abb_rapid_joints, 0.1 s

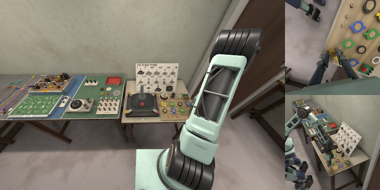R joints 24 43 -16 110 23 30 -5, 400 -274 68, 1 0 -100, 77 64 0, 27. Torso joints 327. Base. Camera -2 135 752, 66 0 -75, 0 -100 0
MoveAbsJ [23.7,42.7,-16.0,110.4,22.6,29.5,-5.2], vmax, fine, tool0;
g_MoveTo 26.8;
Set_torso [327.2];
Set_base [0.0,0.0,0.0];

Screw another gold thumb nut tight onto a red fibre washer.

MoveAbsJ [24.0,38.6,-12.0,112.8,14.8,30.2,-18.3], vmax, fine, tool0;
g_MoveTo 23.2;
Set_base [-0.2,0.0,0.0];
